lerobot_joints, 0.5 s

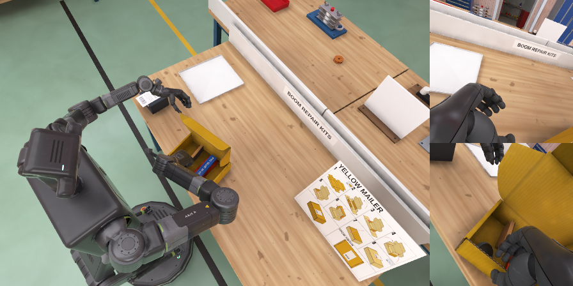R joints 73 14 -108 114 29 -81 99, 348 43 879, -3 -1 -100, 97 24 -3, 20, tips 15 29 124, 21 64 125, 4 64 125, -13 65 122, -28 67 109. L joints 27 44 -23 82 86 -51 24, 535 251 938, -3 -79 -61, -99 -7 14, 46, tips 15 -17 124, 21 -77 125, 5 -77 125, -13 -78 122, -28 -79 110. Torso joints 374. Base. Camera 131 -434 2060, 31 34 -89, 76 -65 1
{"right_j1.pos": 72.6, "right_j2.pos": 13.9, "right_j3.pos": -108.3, "right_j4.pos": 113.7, "right_j5.pos": 29.1, "right_j6.pos": -80.6, "right_j7.pos": 98.6, "right_grip.pos": 21, "right_thumb_x.pos": 15.2, "right_thumb_y.pos": 29.1, "right_thumb_z.pos": 124.2, "right_index_x.pos": 21.2, "right_index_y.pos": 64.3, "right_index_z.pos": 125.1, "right_middle_x.pos": 4.0, "right_middle_y.pos": 64.0, "right_middle_z.pos": 125.0, "right_ring_x.pos": -12.6, "right_ring_y.pos": 64.9, "right_ring_z.pos": 121.6, "right_little_x.pos": -27.5, "right_little_y.pos": 66.7, "right_little_z.pos": 109.3, "left_j1.pos": 26.6, "left_j2.pos": 44.5, "left_j3.pos": -23.1, "left_j4.pos": 82.5, "left_j5.pos": 86.3, "left_j6.pos": -51.4, "left_j7.pos": 24.4, "left_grip.pos": 48, "left_thumb_x.pos": 14.9, "left_thumb_y.pos": -16.6, "left_thumb_z.pos": 124.4, "left_index_x.pos": 21.2, "left_index_y.pos": -77.3, "left_index_z.pos": 125.3, "left_middle_x.pos": 4.5, "left_middle_y.pos": -77.4, "left_middle_z.pos": 124.8, "left_ring_x.pos": -12.8, "left_ring_y.pos": -78.2, "left_ring_z.pos": 121.8, "left_little_x.pos": -28.0, "left_little_y.pos": -79.3, "left_little_z.pos": 109.6, "t1.pos": 374.4, "forward.pos": 0.0, "left.pos": 0.0, "turn_left.pos": 0.0}

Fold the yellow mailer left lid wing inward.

{"right_j1.pos": 71.2, "right_j2.pos": 13.4, "right_j3.pos": -110.4, "right_j4.pos": 111.5, "right_j5.pos": 26.7, "right_j6.pos": -78.7, "right_j7.pos": 100.0, "right_grip.pos": 21, "right_thumb_x.pos": 15.2, "right_thumb_y.pos": 29.6, "right_thumb_z.pos": 123.8, "right_index_x.pos": 21.2, "right_index_y.pos": 64.5, "right_index_z.pos": 125.2, "right_middle_x.pos": 4.0, "right_middle_y.pos": 64.1, "right_middle_z.pos": 125.0, "right_ring_x.pos": -12.6, "right_ring_y.pos": 64.5, "right_ring_z.pos": 121.6, "right_little_x.pos": -27.5, "right_little_y.pos": 66.6, "right_little_z.pos": 109.3, "left_j1.pos": 27.5, "left_j2.pos": 43.6, "left_j3.pos": -23.7, "left_j4.pos": 82.0, "left_j5.pos": 85.7, "left_j6.pos": -51.6, "left_j7.pos": 24.6, "left_grip.pos": 48, "left_thumb_x.pos": 15.0, "left_thumb_y.pos": -16.7, "left_thumb_z.pos": 124.4, "left_index_x.pos": 21.2, "left_index_y.pos": -77.5, "left_index_z.pos": 125.3, "left_middle_x.pos": 4.5, "left_middle_y.pos": -77.4, "left_middle_z.pos": 124.7, "left_ring_x.pos": -12.7, "left_ring_y.pos": -78.2, "left_ring_z.pos": 121.8, "left_little_x.pos": -28.2, "left_little_y.pos": -79.1, "left_little_z.pos": 109.6, "t1.pos": 374.8, "forward.pos": 0.0, "left.pos": 0.0, "turn_left.pos": 0.0}
